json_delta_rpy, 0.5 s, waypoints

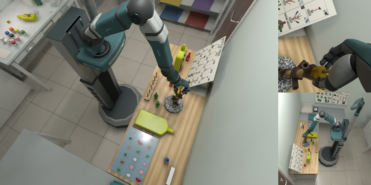R 586 30 256, 6 -27 -96, 91 42 -7, 33, tips 15 23 125, 21 70 125, 4 71 125. Base. Camera 550 -421 1163, -21 35 -91, 91 41 -6

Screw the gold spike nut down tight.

{"arm": {"position": {"x": -1.8, "y": 1.6, "z": -2.1}, "rotation": {"roll": -11.0, "pitch": -5.9, "yaw": 14.8}, "thumb": {"thumb_x": 0.2, "thumb_y": 0.1, "thumb_z": 0.0}, "index": {"index_x": 0.0, "index_y": 0.1, "index_z": 0.0}, "middle": {"middle_x": 0.0, "middle_y": 0.5, "middle_z": 0.1}}}
